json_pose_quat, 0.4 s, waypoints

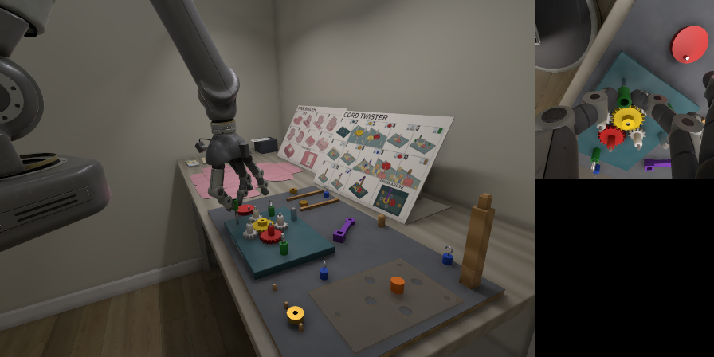R 437 -107 103, 2 0 -100, 100 -6 2, 13, tips 0 -20 175, 30 100 175, 0 16 178, -30 95 176. Base. Camera -63 -547 374, 79 52 -32, 53 -85 -8
{"arm": {"position": [0.437, -0.107, 0.103], "rotation": [0.008, 0.727, 0.687, 0.007], "gripper": 0.013, "thumb": [0.000, -0.020, 0.175], "index": [0.030, 0.100, 0.175], "middle": [0.000, 0.016, 0.178], "ring": [-0.030, 0.095, 0.176]}, "base": [0.000, 0.000, 0.000]}

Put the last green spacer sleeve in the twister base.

{"arm": {"position": [0.437, -0.108, 0.080], "gripper": 0.000, "thumb": [0.000, -0.015, 0.174], "middle": [0.000, 0.009, 0.175]}, "base": [0.000, 0.000, -0.001]}
